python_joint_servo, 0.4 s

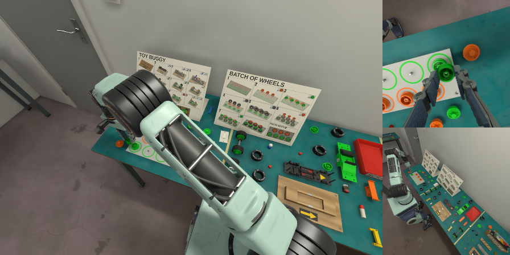R joints -71 63 -6 65 6 52 64, 267 588 84, 0 0 -100, -2 100 0, 32. Torso joints 402. Base. Camera -13 160 767, 53 20 -82, 35 -94 0
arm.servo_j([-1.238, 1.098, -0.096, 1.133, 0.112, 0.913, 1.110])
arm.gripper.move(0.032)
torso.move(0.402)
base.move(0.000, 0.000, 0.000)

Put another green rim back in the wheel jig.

arm.servo_j([-1.238, 1.098, -0.096, 1.133, 0.112, 0.914, 1.110])
arm.gripper.move(0.024)
base.move(-0.002, -0.057, 0.000)
